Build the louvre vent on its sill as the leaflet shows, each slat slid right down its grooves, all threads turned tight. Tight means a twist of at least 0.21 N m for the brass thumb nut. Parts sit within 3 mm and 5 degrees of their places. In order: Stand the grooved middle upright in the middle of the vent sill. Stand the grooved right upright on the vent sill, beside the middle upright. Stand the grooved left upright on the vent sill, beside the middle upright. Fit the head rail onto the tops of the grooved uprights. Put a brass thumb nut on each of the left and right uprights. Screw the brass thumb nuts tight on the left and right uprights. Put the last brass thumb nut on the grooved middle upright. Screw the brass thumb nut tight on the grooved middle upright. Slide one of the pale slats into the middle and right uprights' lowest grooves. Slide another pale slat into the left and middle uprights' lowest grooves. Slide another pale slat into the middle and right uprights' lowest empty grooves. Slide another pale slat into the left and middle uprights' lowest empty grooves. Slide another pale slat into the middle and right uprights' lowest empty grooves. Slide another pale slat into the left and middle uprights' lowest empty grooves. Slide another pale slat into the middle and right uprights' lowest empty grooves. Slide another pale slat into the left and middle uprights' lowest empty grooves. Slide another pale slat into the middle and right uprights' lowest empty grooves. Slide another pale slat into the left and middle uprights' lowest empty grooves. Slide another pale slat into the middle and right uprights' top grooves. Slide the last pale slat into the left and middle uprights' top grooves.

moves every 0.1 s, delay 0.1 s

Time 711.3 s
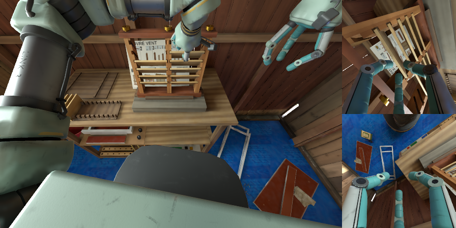C553 R581543334500600500456501590048t500467647i528516647m472516647e614502275 L510554375498573568505568427029t500521647i520488646m480488646e443512327

L436520495493490491500
L436520496493489490500i499501500
L436521495492487490500
L437520494492486490500
L437520494491485490500
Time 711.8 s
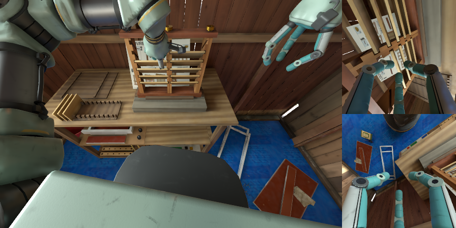C553 R581544334501600499456501590048t500467647i528516647m472516647e614502275 L483563372499580560526558423025t500521647i518490646m482489646e418520325

L437520494491484490500
L436520495491483490500e450528479
L436520495491483490500
L437521495490482490500
L437520495490481490500
